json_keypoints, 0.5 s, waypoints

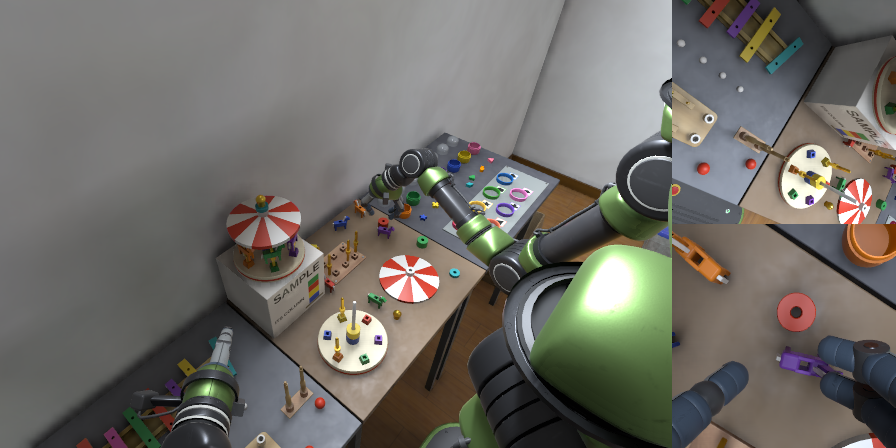R 635 -318 89, 15 -17 -97, -79 -61 -2, 40, tips 0 -29 145, 12 28 146, -12 28 146. L 437 367 338, 52 -27 -81, 44 -73 52, 126, tips 0 75 145, 12 -74 147, -12 -74 147. Base. Camera 123 457 934, 48 -53 -70, -75 -67 0
{"right": {"points": [616.7, -298.5, 206.4, 658.9, -299.9, 90.1, 611.4, -336.9, 88.9], "thumb": [0.0, -29.4, 145.3], "index": [11.5, 27.7, 146.5], "middle": [-11.5, 28.1, 146.4]}, "left": {"points": [375.3, 400.0, 435.0, 469.2, 313.9, 375.8, 405.4, 420.7, 299.3], "thumb": [0.0, 75.2, 145.4], "index": [11.5, -74.1, 146.5], "middle": [-11.5, -74.1, 146.5]}, "base": [0.0, 0.0, 0.000]}

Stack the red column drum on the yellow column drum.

{"right": {"points": [619.1, -308.8, 161.5, 671.7, -331.4, 51.9, 622.3, -365.9, 51.8], "thumb": [0.0, -29.5, 145.3], "index": [11.5, 27.8, 146.4], "middle": [-11.5, 28.2, 146.3]}, "left": {"points": [375.3, 400.1, 434.9, 469.2, 314.0, 375.7, 405.4, 420.9, 299.2]}}
